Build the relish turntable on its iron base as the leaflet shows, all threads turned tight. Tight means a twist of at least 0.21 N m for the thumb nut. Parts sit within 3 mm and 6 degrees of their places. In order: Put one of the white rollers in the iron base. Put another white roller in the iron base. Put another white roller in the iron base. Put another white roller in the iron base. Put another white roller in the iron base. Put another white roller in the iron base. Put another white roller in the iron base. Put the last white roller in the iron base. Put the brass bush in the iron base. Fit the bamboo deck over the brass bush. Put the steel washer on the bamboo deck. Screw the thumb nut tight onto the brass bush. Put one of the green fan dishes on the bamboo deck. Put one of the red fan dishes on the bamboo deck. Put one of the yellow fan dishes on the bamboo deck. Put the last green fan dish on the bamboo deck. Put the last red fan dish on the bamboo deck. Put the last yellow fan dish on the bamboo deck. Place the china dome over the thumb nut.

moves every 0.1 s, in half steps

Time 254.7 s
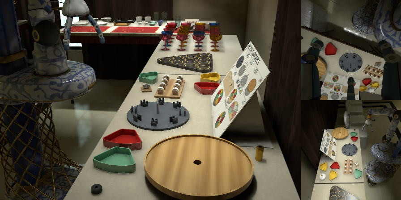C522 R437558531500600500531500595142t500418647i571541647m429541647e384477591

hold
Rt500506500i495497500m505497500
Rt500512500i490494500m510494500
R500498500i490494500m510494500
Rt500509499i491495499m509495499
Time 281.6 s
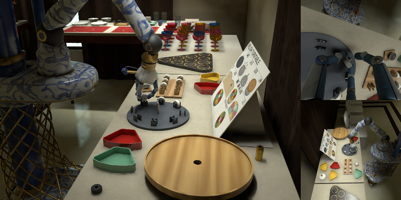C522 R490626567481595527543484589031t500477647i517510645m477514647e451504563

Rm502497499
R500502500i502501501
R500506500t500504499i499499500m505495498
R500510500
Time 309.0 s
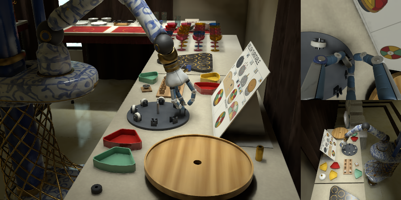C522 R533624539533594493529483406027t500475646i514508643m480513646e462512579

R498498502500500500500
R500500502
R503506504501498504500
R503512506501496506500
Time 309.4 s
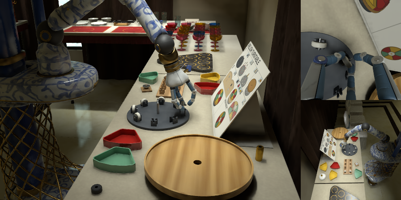C522 R533625540532595494530484406027t500475646i514508643m480513646e462512579

R501508504501498504500
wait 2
R500500500
hold
R500504500
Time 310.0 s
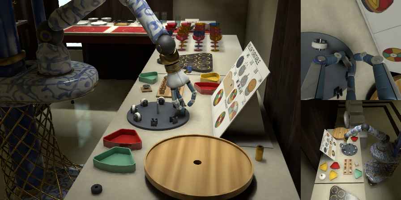C522 R533626540531595494531484406027t500475646i514508643m480513646e463513579

R502508500
R502512500
R500516500
R500518500
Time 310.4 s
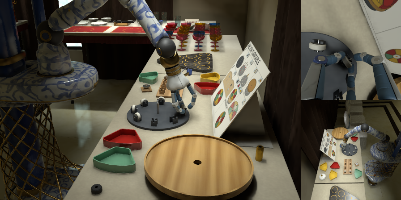C522 R533629540531595494531484406027t500475646i514508643m480513646e464515579

R500516500
R498512500
R498508500t500505498m504494498
R500504500t500502499m501498499
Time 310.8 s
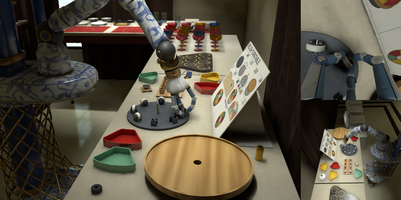C522 R533632540531595494531484406028t500475646i514508643m480513646e465516578

Rt500499500m499500500
Rt500498500i501501500m499500500
Rt500498500i502501500m499500500
Rt500497500i503502500m498501500
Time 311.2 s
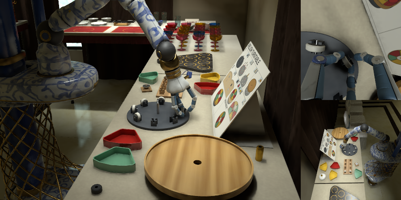C522 R533632540531595494531484406031t500473646i515509643m478514647e465517578

Rt500495500i507504501m495503500
R500500500t500496500i509505502
Ri509505503m496501500
hold
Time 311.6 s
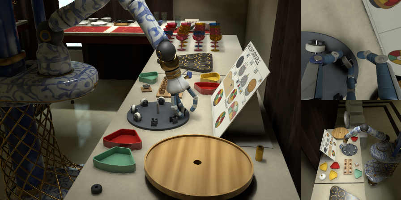C522 R534632540531595494531484406043t500469646i523513644m474516647e465517578

Ri504503502
hold
Ri502501501
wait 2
R500476500
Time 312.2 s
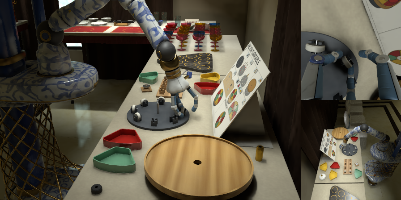C522 R533631540531595494531484406047t500469646i527515647m473516647e465517578

R500448502500498500500t500498500i502501500m499501500
R503426518500492500500
R512420537500484500500i501501500
R523438565500472500500e481474531
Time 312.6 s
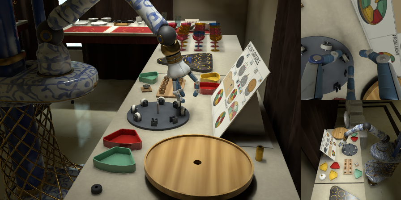C522 R535616546532595497539484409050t500467646i529516647m472516647e460509582

R529464591500460500500e491488530
R527484607500452500500e496494525
R522494612502450500500e499498520
R516498611502450500500
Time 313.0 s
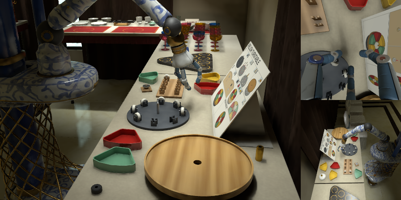C522 R541613569531595508568484428050t500467646i528517647m472516647e459507588

R508500614502450500500
R502500613502450498500
R498500614502450498500
R496500614502450500500
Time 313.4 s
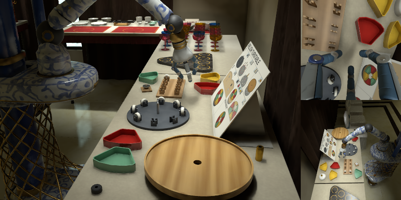C522 R542613591527595518587483455050t500467646i528517647m472516647e459507592

R494500614502450500500
R492500613502450500500
R492500613502450500500
R492502613502450500500
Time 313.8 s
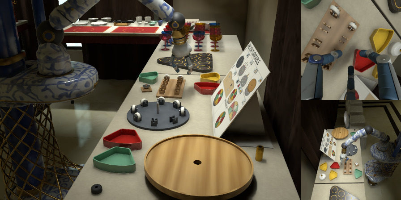C522 R540613617519594527598483490050t500467646i528517647m472516647e460509598

R491506611502450500500
R491518607502454500500
R493532594502460500500
R496540563502472500500
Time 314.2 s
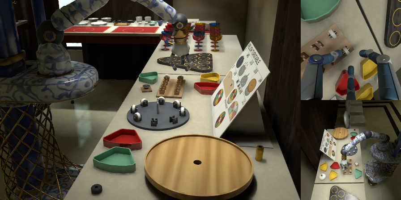C522 R538618642507594533595483527050t500467646i528517647m472517647e464517604

R497538533502486500500
R498524511502494500500
R498508502
hold
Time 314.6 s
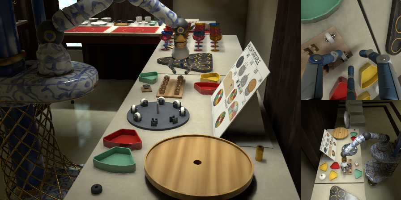C522 R538622644506594534593483531050t500467646i528517647m472517647e467522606

hold
R500516498
R500534500e507518509
R500540500
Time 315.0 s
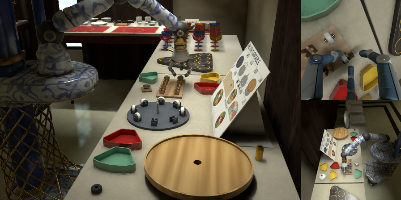C522 R538627644506594534594483531050t500467646i528517647m472517647e467524606

R500536500
R500520498
R500506500
hold
Rt500502500i497498500m503498500
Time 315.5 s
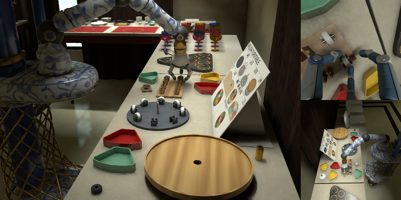C522 R538631644506594534594483531050t500467646i528517647m472517647e469526607

Rt500508500i496497500m505497500
Rt500510500i496497500
Rt500504500i495497500m505497500
Rt500501500i495498500m505497500
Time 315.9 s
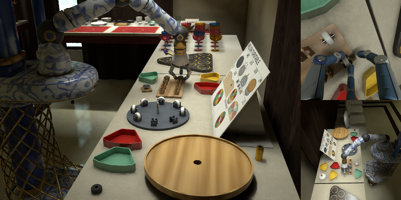C522 R538631644506594534594483531038t500474647i524513647m477514647e469526607

Rt500501499i499500499m502499499
Rt500506499i496498498m505497498
Rt500508498i494496497m507496497
Rm507495497
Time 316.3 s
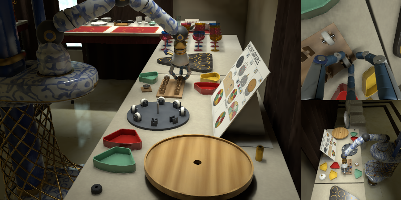C522 R538631644506594534594483531033t500475647i520512645m479513647e469526607

Rt500508497i495497498
Rm507493497
hold
hold
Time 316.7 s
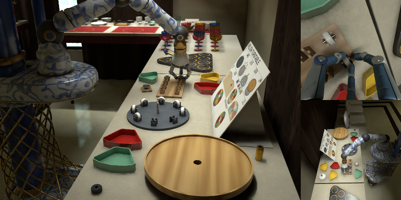C522 R538631644506594534594483531029t500476646i515509643m479514646e469526607

R500472500i499499500m507492496
R499444494
R492424473
R483418446
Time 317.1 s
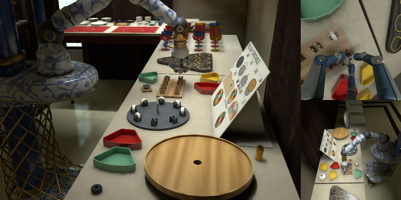C522 R537618640506594534594482531028t500476646i514508643m480514646e466519605

R475434417
R471458393m506491497
R469480383
R467492380
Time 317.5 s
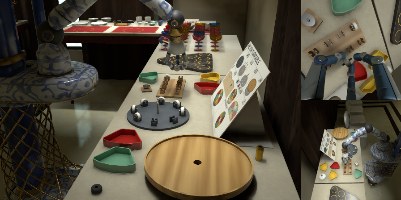C522 R530610618507594534593482531028t500476646i514508643m480514646e459507593

R465498380
R467500380m505490497
R467500380e482486452
R467500380
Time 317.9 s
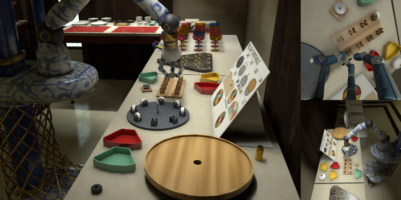C522 R523610591507594534593482531028t500476646i514508643m479513646e455503581

R467500382
R467500380
R467500380
R467500382
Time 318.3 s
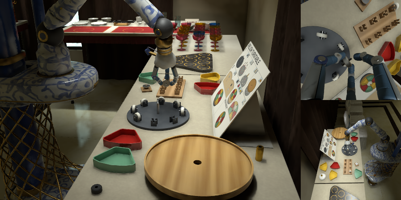C522 R515610565506594534594482531028t500476646i514508643m479513646e451502569

R467500382
R467502382
R467506382
R467514384500502500500
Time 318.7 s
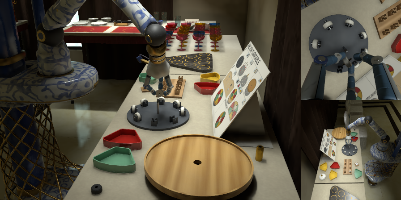C522 R507611539506594534594483531028t500476646i514508643m479513646e449505557

R471532391
R475550407
R485556442e515542465
R492550475
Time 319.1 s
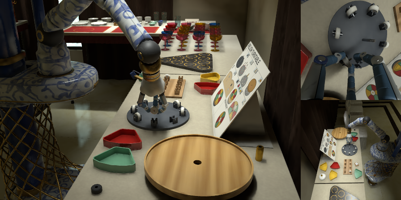C522 R502620523506594535594483530028t500476646i514508643m479513646e450514546

R499530492
R500510498
hold
hold
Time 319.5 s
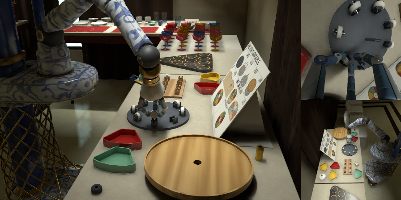C522 R502624522506594534594483530028t500476646i514508643m479513646e451516545

hold
hold
R500504500498498500500
R500510500
R500508500
